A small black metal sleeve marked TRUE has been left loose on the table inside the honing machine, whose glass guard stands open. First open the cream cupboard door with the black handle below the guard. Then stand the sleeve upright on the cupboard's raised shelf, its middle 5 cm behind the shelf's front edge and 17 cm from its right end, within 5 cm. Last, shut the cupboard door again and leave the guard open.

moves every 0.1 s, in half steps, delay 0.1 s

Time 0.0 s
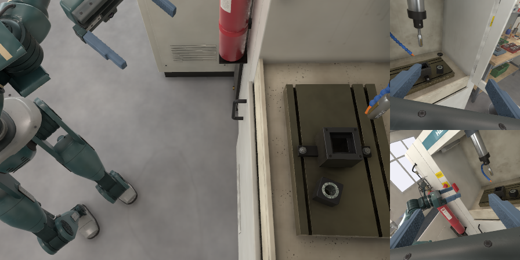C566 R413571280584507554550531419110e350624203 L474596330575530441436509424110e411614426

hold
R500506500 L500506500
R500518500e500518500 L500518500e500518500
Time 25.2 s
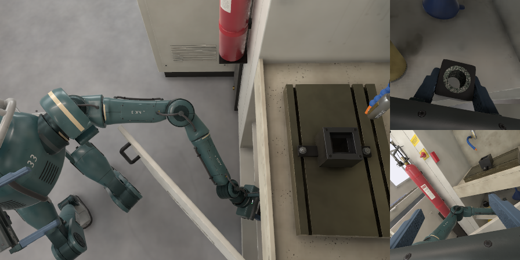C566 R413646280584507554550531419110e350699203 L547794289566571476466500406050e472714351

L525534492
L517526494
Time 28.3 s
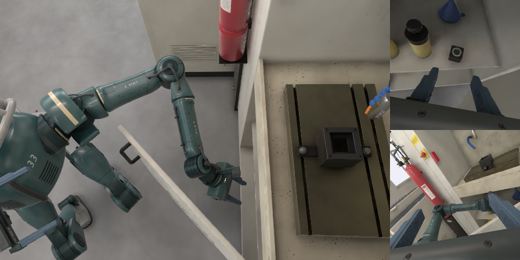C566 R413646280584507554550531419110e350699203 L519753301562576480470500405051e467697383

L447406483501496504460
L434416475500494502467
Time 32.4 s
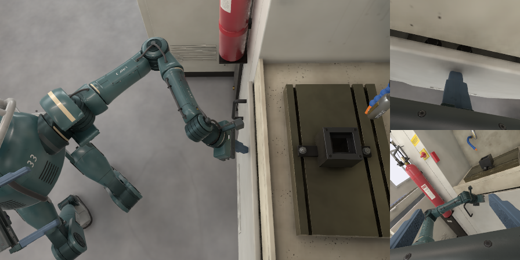C566 R413647280584507554550531419110e350699203 L523736331565575496494500400002e454697401

L432466502500498502540
L428466502500498500540
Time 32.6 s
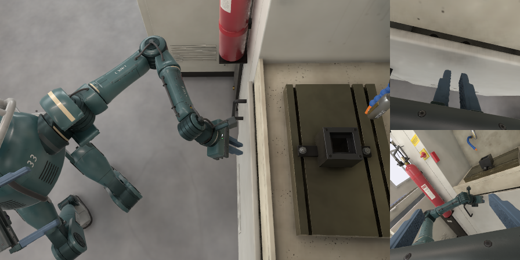C566 R413646280584507554550531419110e350699203 L518733332566575496494500400020e453697403

L432468504500500500540
Re498500500 L448474503500500500532e493510507
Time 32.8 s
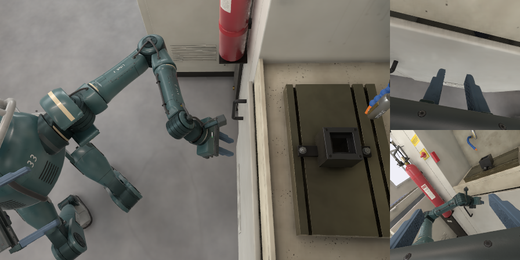C566 R413646280584507554550531419110e350699203 L508728332566575496495500400043e450697406

L466484501
L482492499
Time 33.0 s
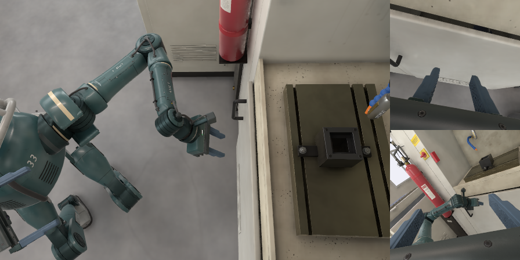C566 R413647280584507554550531419110e350699203 L503726332566575496495500400061e450699406

L494496499
hold
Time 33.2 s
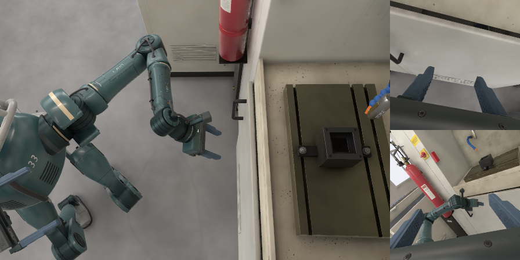C566 R413646280584507554550531419110e350699203 L502725332566575496495500400070e450699406

hold
hold
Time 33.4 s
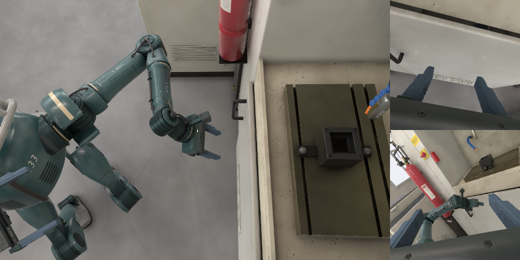C566 R413646280584507554550531419110e350699203 L502725332566575496495500400070e450699406

hold
hold
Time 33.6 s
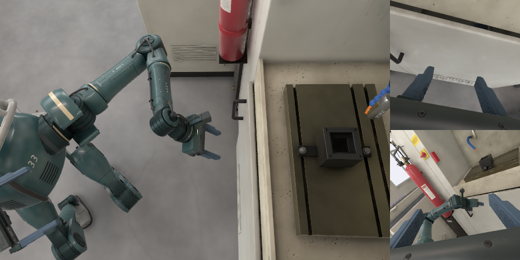C566 R413646280584507554550531419110e350699203 L502725332566575496495500400070e450699406

hold
hold
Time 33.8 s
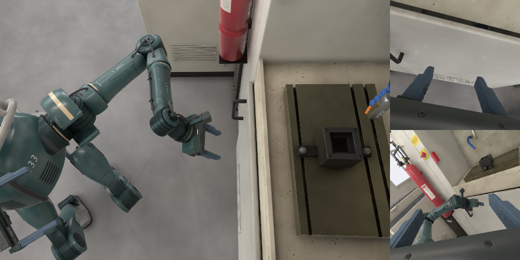C566 R413646280584507554550531419110e350699203 L502725332566575496495500400070e450699406

hold
hold
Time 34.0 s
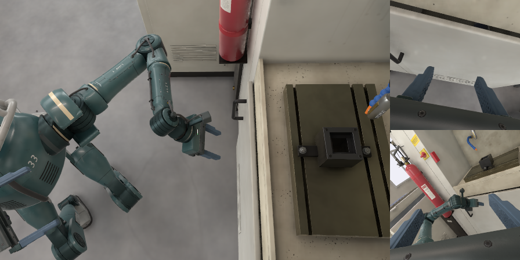C566 R413646280584507554550531419110e350699203 L502725332566575496495500400070e450699406

done
